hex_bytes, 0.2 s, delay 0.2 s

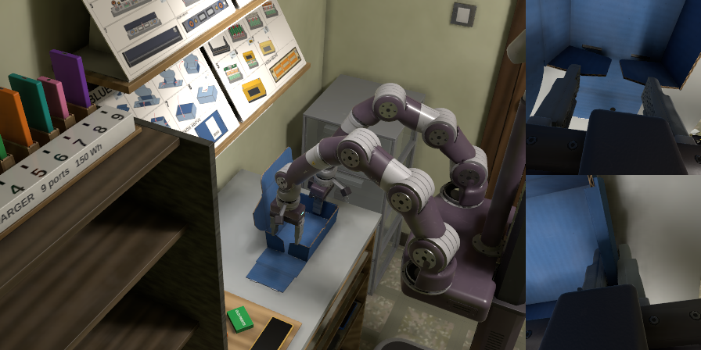R 179 1312 1554, -8 99 7, 49 -3 87, 14. L 64 1259 1365, -2 100 0, 87 2 -49, 69. Base. Camera 1347, 0 60 80, 100 1 0

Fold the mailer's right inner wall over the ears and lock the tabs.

7F88027FA800807800E9180D81C84D7F08047FE655800800800
